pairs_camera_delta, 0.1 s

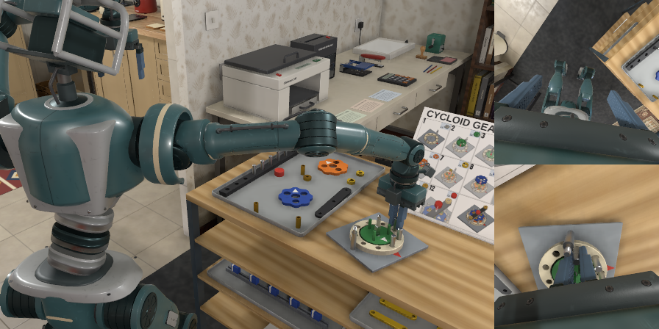R 388 152 1256, 1 88 47, 65 35 -68, 11. L -353 -256 1350, 1 88 47, 98 8 -17, 110. Base. Camera 780, -1 -88 -47

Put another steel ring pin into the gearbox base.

R: position x=+0 y=+5 z=+3 rotation rx=+0.0 ry=+0.0 rz=+0.0 grip=-11 | L: position x=+0 y=+0 z=+0 | base forward=+0 left=+0 turn_left=+0.0
